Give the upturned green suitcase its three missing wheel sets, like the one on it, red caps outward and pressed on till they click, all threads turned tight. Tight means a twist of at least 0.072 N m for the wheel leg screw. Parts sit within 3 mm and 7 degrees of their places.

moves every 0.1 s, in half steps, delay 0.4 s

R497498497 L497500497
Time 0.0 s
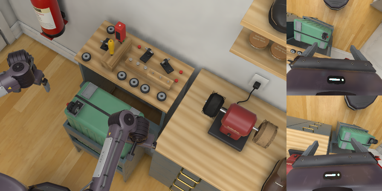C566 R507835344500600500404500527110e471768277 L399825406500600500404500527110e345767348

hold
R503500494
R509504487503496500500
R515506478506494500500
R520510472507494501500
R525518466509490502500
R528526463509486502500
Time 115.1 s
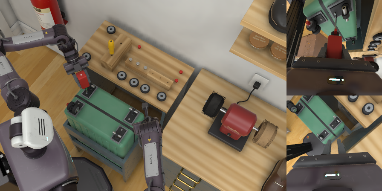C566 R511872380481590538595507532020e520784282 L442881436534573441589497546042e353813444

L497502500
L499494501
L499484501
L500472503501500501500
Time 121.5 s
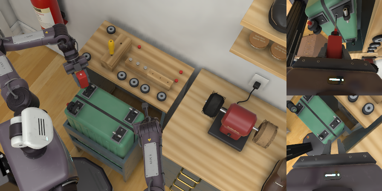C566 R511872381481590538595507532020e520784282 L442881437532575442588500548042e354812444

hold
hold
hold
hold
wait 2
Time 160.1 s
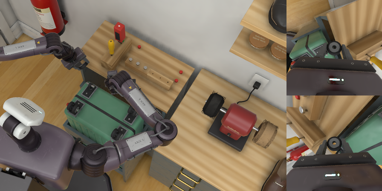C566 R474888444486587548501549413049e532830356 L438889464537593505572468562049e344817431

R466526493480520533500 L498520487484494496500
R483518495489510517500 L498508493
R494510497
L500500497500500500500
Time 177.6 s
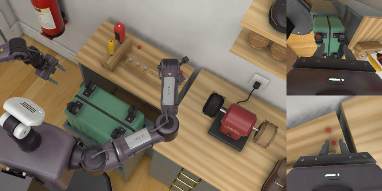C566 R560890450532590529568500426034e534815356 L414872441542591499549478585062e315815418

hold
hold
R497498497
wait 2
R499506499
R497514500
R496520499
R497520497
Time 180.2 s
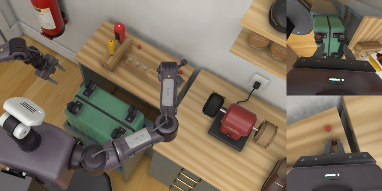C566 R559893450532590530568500427017e534816356 L414872442542591499549478585062e315815418

R438494432
R439528433
R445552442
R460558458
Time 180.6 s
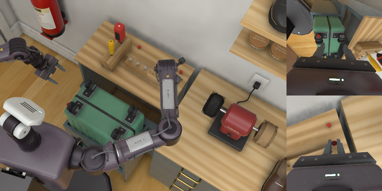C566 R553880443532590530568500427017e538812347 L414872441542591499549478585062e315815418

R478548474
R488528486e499500501
R494510495
hold
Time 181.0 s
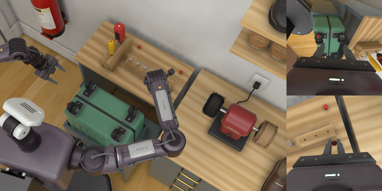C566 R540887429532590530568500427017e540815339 L414872441542591499549478585062e315815418

R500500497500502500500
hold
R499498499
hold
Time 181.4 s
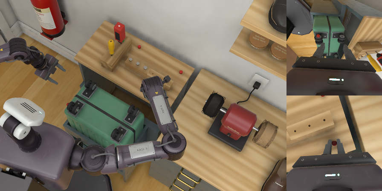C566 R538893427532590530568500427017e540815338 L414872442542591499549478585062e315816418

R497502500
R497508500
R499512499
R499514499501498499500
R497508500
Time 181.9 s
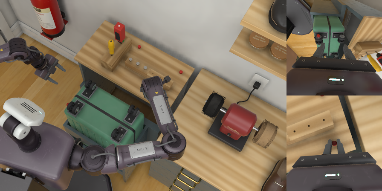C566 R538893427532590529567500426017e540816338 L414872441542591499549478585062e315816418

R499502499
R499500499
hold
hold
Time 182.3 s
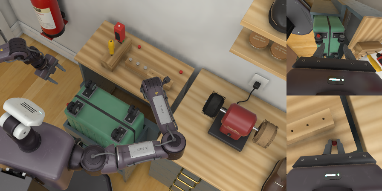C566 R538896428533590530568500427017e540816338 L414872441542591499549478585062e315816418

R499500499500500500517
hold
hold
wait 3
R499492499
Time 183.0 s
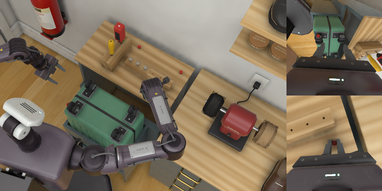C566 R538896428533590530568500427017e540816339 L414872441542591499549478585062e315816418

R500484497
R504468504
R512450516501500499500
R526440534503500497500
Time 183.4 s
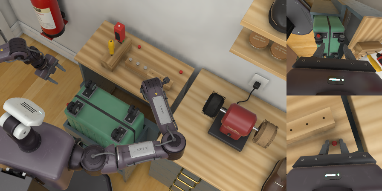C566 R538896428533590530568500427034e540816339 L414872441542591499549478585062e315816418

R544436556505500494500
R555448570507500493500
R563466579508500491500
R567492583508502491500
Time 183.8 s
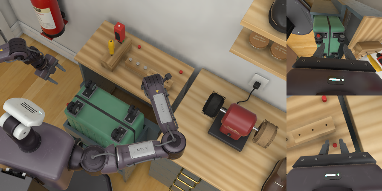C566 R542886432534589531568500427034e539814340 L414872441542591499549478585062e315816418

R567516583508502491500
R561534572508500491500
R546544556508500491500e477516552
R530542535505500494500
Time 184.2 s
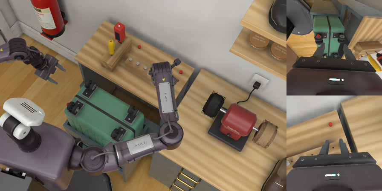C566 R555879449538585535568500426034e536813351 L414872441542591499549478585062e315816418

R515528516
R503516503
R499506499
R497500497501500499500
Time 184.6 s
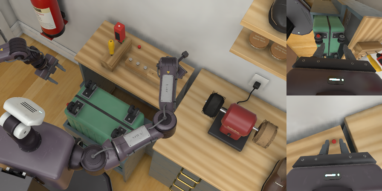C566 R566888463543582539567500426034e531816362 L414872442542591499549478585062e315816418

hold
hold
R499508499
R499516499
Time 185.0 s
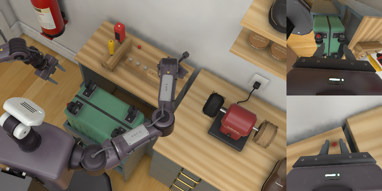C566 R567890463543581539567500426034e531817362 L414872441542591499549478585062e315816418

R499520499
R499522499
R497514497501498499500
R497506497501498499466
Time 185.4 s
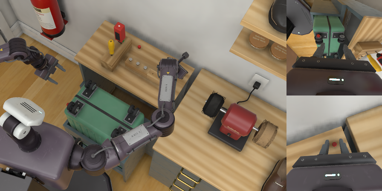C566 R567892463543581540567500426034e531818362 L414872441542591499549478585062e315816418

R498500496500500500500
hold
hold
hold
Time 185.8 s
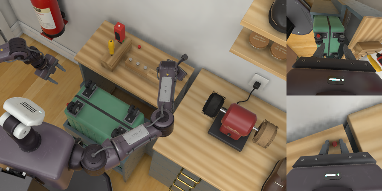C566 R567896463543581540568500427034e531819362 L414872442542591499549478585062e315816418

hold
R499496499
R499488499
R497478497
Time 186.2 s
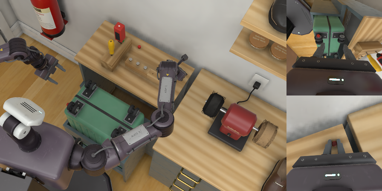C566 R567896463543581540568500427017e530819363 L414872442542591499549478585062e315816418

R493460493
R483446489500498500500
R461438478500494500500
R438442465500490500500
R420456454500486500500
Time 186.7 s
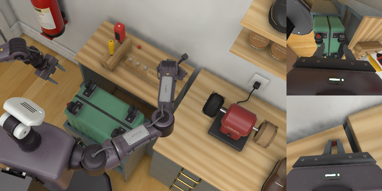C566 R567893463543581540568500427017e531818362 L414872442542591499549478585062e315816418

R407472447499484501500
R401492445499484501500
R400512446500484500500
R403534449500484500500
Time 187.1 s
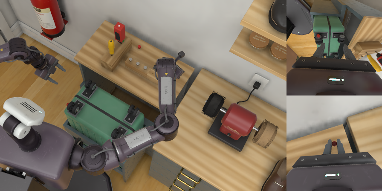C566 R556880458541580543572500431017e536813352 L414872441542591499549478585062e315816418

R412548451499486501500e507508487
R430552461499490501500
R449546472500492500500
R471534484
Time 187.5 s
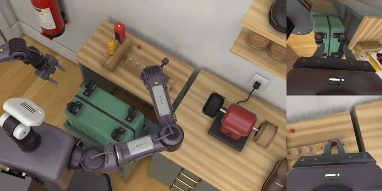C566 R535880446536580548580500440017e539814343 L414872441542591499549478585062e315816418

R490518493
hold
R500500497
hold
